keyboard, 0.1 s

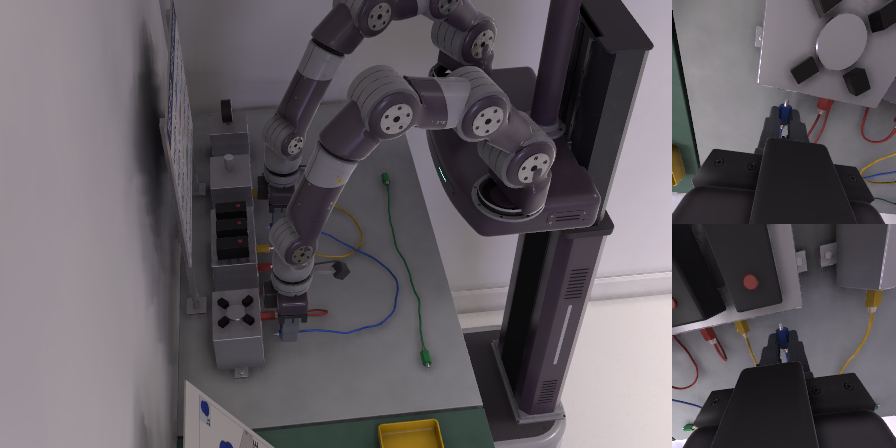R -125 1198 1262, -9 100 0, -9 0 100, 15. L -95 1199 988, -8 100 -1, -13 0 99, 15. Base. Camera 1254, -1 69 72, 100 1 0

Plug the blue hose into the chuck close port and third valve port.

R> a1 f1 s1 x15 L> a2 f2 x15
